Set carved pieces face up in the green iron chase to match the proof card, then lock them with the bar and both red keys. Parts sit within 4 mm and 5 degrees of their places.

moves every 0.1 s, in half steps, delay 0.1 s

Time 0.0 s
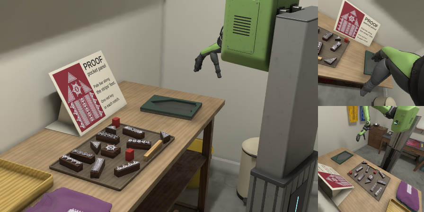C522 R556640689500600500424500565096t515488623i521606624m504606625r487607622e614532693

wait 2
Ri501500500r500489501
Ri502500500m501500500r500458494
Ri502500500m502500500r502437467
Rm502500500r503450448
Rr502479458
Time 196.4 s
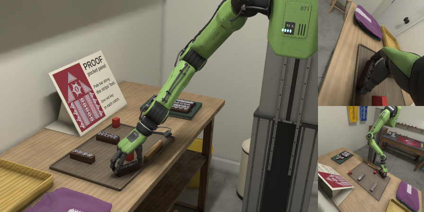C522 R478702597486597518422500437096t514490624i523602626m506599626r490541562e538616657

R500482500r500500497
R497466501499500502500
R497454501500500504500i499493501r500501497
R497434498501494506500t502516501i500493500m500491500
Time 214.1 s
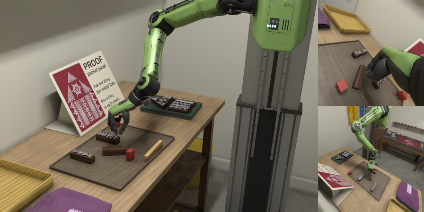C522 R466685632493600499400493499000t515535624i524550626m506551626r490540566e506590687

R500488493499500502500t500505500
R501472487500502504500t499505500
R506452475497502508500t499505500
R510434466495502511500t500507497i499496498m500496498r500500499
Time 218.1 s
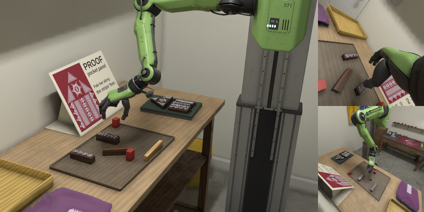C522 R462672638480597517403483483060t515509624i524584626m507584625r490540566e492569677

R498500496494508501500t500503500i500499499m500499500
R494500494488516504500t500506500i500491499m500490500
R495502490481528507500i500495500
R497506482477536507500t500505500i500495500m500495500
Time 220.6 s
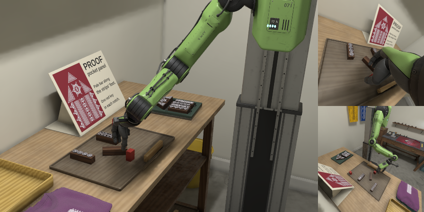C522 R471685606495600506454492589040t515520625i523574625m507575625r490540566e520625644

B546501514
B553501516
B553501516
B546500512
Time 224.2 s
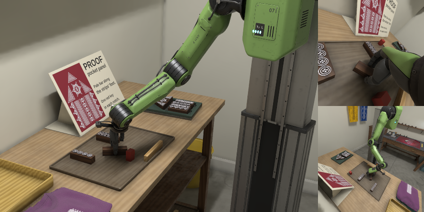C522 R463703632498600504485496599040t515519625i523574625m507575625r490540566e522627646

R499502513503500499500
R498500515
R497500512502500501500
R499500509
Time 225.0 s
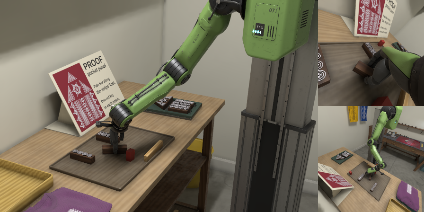C522 R463704634498600505485494599040t515519625i523574625m507575625r490540566e522627647

R502496489
R501494491
R503494492
R503492492500500500500
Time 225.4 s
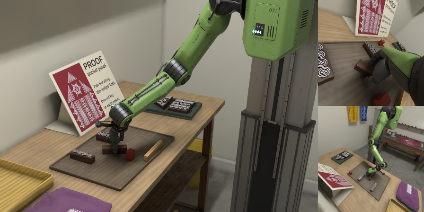C522 R463703632499600505485495599040t515519625i524574625m507575625r490540566e522627646

R503492492
R501490491
R502490489
R502490489
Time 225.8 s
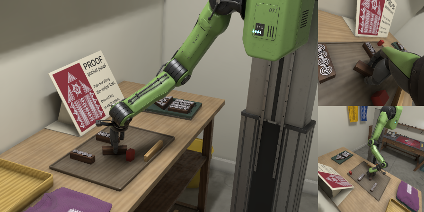C522 R464701631499600505485495599040t515519625i524574625m507575625r490540566e522627646

R501490487
R502490485498500499500
R502490485
R502492485
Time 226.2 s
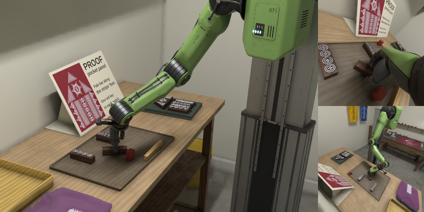C522 R464699628499600504485496599040t515519625i524574625m507575625r490540566e522628646

R502494485497500501500
R502496485
R502496485498500499500
R503496483498500499500
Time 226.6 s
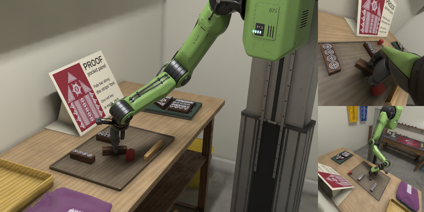C522 R465698625499600503485497599040t515519625i524574625m507575625r490540566e522628645

R503498483498500499500
R502500485497500501500
R501500487497500501500
R502492489
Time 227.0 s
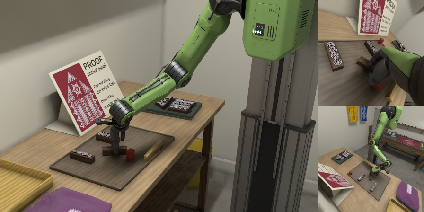C522 R465698622499600501485499599040t515519625i524574625m507575625r490540566e523628643

R500482496
R493482503503500499500
R482486510504500500500
R468484513503500502500
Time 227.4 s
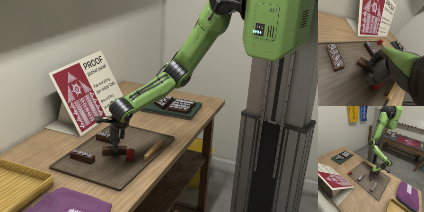C522 R464695621499600502485498599040t515519625i524574625m507575625r490540566e522628643

R459482517503500502500
R463484514503500502500
R472488511
R487494506502500501500
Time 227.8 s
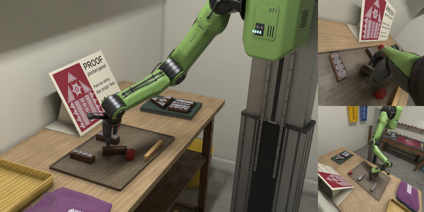C522 R457692624498600504485495599040t515519625i524574625m507575625r490540566e518626642

R496498502
hold
R500498500
R501500498
R500500486497498498500
R500500467493496496500
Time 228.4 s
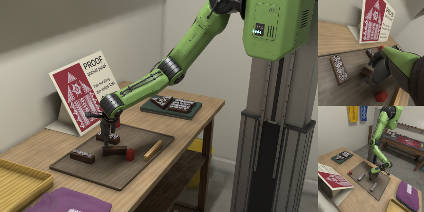C522 R456691625498600505485495599040t515519625i524574625m507575625r490540566e516625642

R497496444489492495500
R496494427486488496500
R496492412483486494500
R499492405483484494500
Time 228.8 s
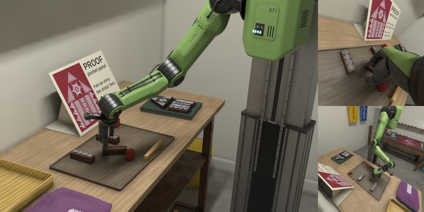C522 R455691614500600498479502598040t515519625i524574625m507575625r490540566e516626637

R498490402481484493500
R498488402483484494500
R500488406483484494500
R501488416483484497500
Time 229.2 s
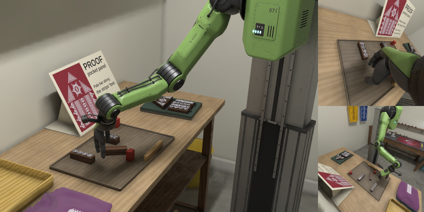C522 R455688594507599485469516594040t515519625i524574625m507575625r490540566e515626625

R503490436488488497500
R503492454491492499500
R502496475496496500500
hold
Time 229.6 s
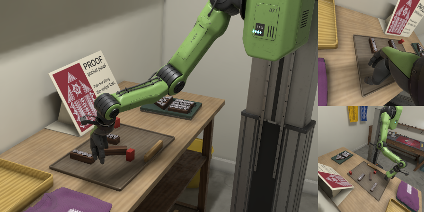C522 R455686579510597477461525589040t515519625i524574625m507575625r490540566e515626618

hold
hold
B497500495
B489500482
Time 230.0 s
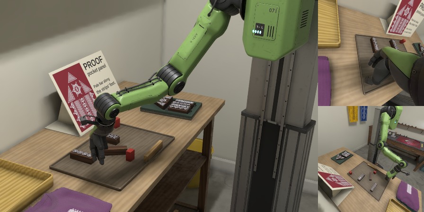C522 R455686578511597477461526588040t515519625i524574625m507575625r490540566e515626617

R501500503 B478501463
B468502447
R504496509 B463502439
B464502441
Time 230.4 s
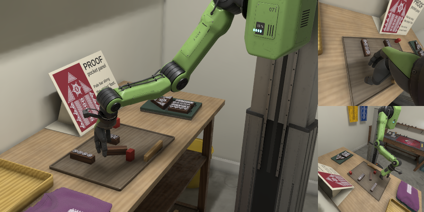C522 R457686598509597476469525592040t515519625i524574625m507575625r490540566e521626632

B469502449
B478501464
B489500484
R497502493
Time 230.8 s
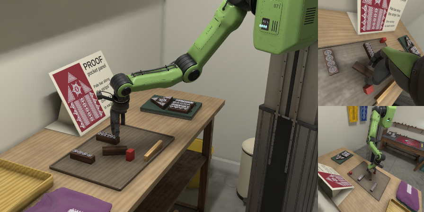C522 R466686631504597475483526595040t515519625i524574625m507575625r490540566e533626654

hold
hold
hold
R502498504
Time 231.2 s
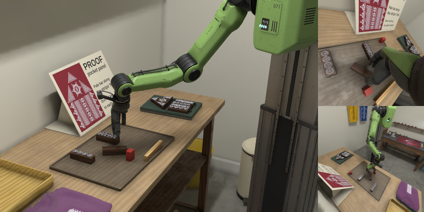C522 R466686631505597475484526595040t515519625i524574625m507575625r490540566e533626655

hold
hold
hold
hold
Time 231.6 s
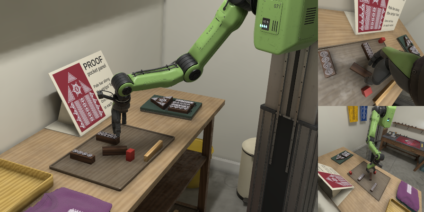C522 R466686632505597475484526595040t515519625i524574625m507575625r490540566e533626655

hold
R494518501
R489538503497500501500
R487550501
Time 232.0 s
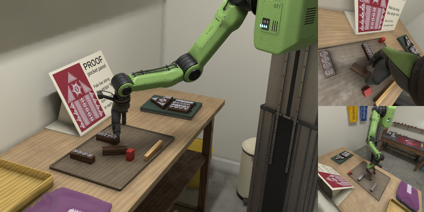C522 R466687632505597474484526595040t515519625i524574625m507575625r490540566e533625655

R488550500496502500500
R493542500
R499530502497500501500
R502514501
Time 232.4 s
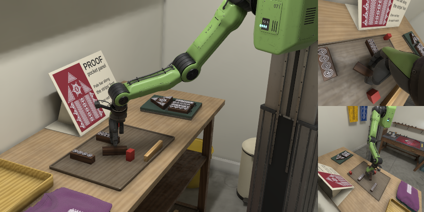C522 R463698632505596472485529595040t515519625i524574625m507575625r490540566e531624651

R502504501
hold
hold
R500504500
R500510500
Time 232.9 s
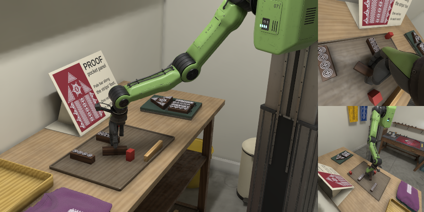C522 R463699632505596471484529594040t515519625i524574625m507575625r490540566e531624650

R500516500498502499500
R500520500
R500518500
R500514500t500506500i500496500m500495500
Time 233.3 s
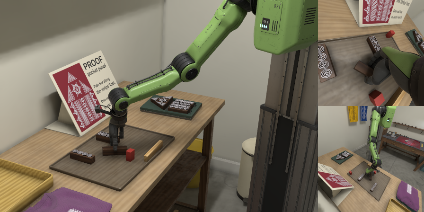C522 R463703632505595471485530594040t515519625i524574625m507575625r490540566e530623649

Ri500489500m500488500
R501502498500500500500t500506500
Rt500506500i500495500m500498500
Rt500505499i500500499m500499499
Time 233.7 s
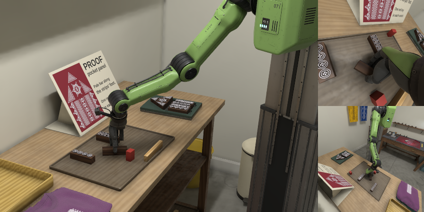C522 R463704632505595470485530594029t515523625i524567626m507567626r490540566e529623648

R500500500t501510497i500499499m499497498r500500498
Rt501511497i499496499m499495498r500500497
Rr500500497
Ri499495499m500494498r500500497
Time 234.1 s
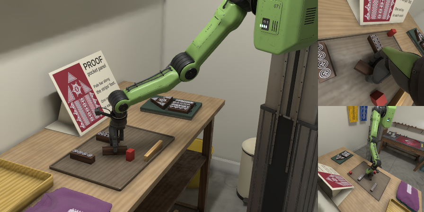C522 R463704632505595470485530594028t515525624i524568625m506568626r490540565e529623648

R500492500r500500497
R500482500502500501500r500500497
R500468500
R501454498504500500500r500501497
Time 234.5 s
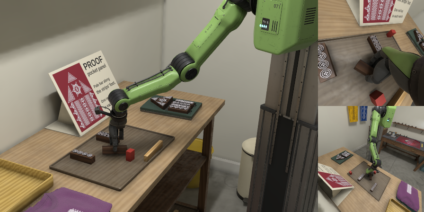C522 R463703632505595470485530594027t515525624i523567625m506567625r490540561e530623649

R495432497506502499500
R494420501508504495500
R506446532513510494500r500501498
R526484568518514495500
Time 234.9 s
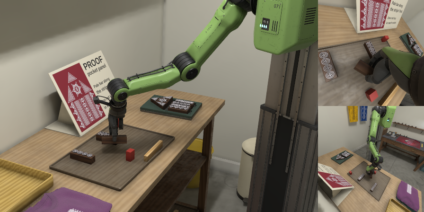C522 R463690632505596474487526596027t515525624i523567625m506567625r490541558e530624652

R542512598522520495500
R550518607524522496500
R554518610525520497500
R554512605524518499500
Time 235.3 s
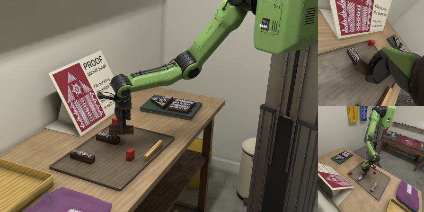C522 R470690651506599487500513599027t515525624i523567625m506567625r490542556e534625662

R555508601524518499500
R556506602525518497500
R561506602525516497500
R562504600527514498500
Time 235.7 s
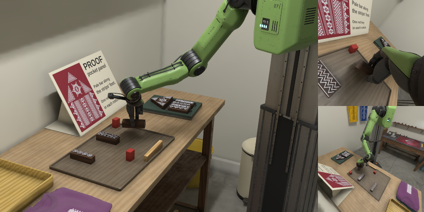C522 R481692673506600505513495599027t515525624i523567625m506567625r490542556e540626675

R566502598527512498500
R565500595525512497500
R569502593525512497500
R573502591525510497500
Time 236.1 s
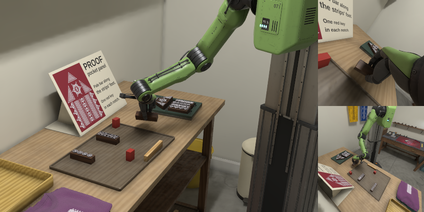C522 R495693694509597522522476595027t515525624i523567625m506567625r490542556e548625687

R575500587524508496500
R578500587524508496500
R583502583522508495500
R587502576522508495500
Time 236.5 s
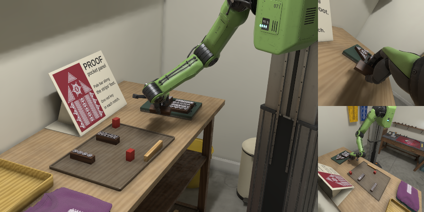C522 R510693713513591538527460587027t515525624i523567625m506567625r490542556e556623697

R589500573520508494500
R592500572521508492500
R594498569520510491500
R596496565519510493500
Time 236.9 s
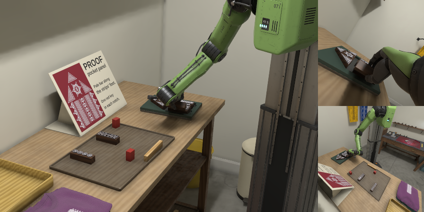C522 R529693729519584551530446578027t515525624i523567625m506567625r490542556e565620704

R601494561519508493500
R602490560519508493500t499509498i500495499r500501499
R601488554519510493500
R595486548517510492500
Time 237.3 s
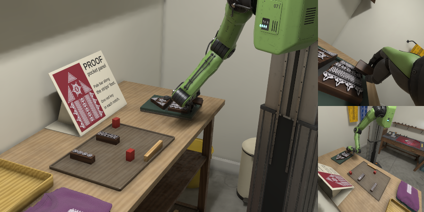C522 R550692743527575560531434568027t515525624i523567625m506567625r490542556e575617709

R589484542517508492500
R584482536514508492500
R569484529513506494500
R549488519510506495500t502509498
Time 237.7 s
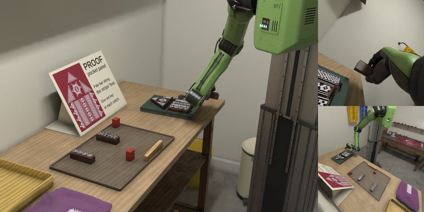C522 R569688753534566567531425558027t514525624i524566625m506567625r490543555e583615712

R525494509
hold
hold
hold
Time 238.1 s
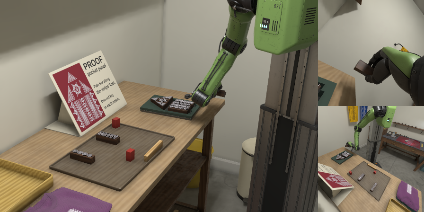C522 R576686756537562569531421553027t515525624i524567625m506567625r490543555e586614712

hold
B500500501
B497500506
B492500517
B487500530
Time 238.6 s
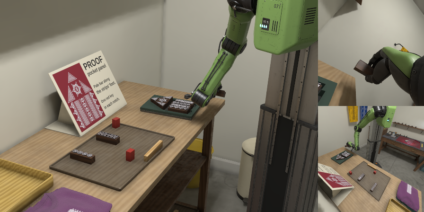C522 R576686755537562569531421554027t515525624i524567625m506567625r490543555e586614712

B482499542
R500498500 B477499553
B473499562
B470498568
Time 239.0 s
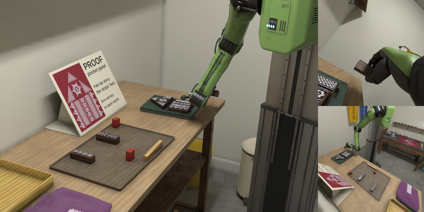C522 R566686754529562573524421557027t515525624i524567625m506567625r490543555e581614712

R500500500 B467498575
B465498578
B465498579
B466497580
